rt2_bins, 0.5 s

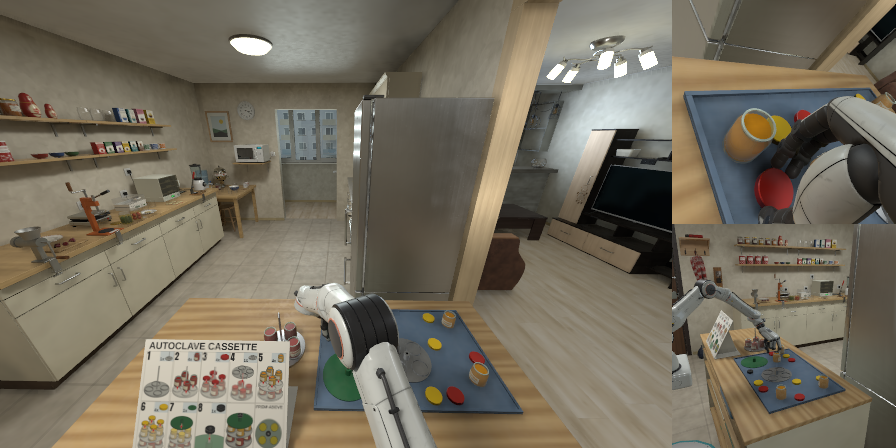R 751 157 38, 0 0 -100, 61 -79 0, 46, tips 21 31 177, 34 99 178, 9 98 178, -14 57 93, -30 56 84. Base. Camera 36 158 819, 93 0 -37, 0 -100 0

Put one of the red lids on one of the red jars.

0 105 169 192 128 127 110 198 128 127 128 127 127 127 128 126 128 129 129 123 129 129 124 128 128 128
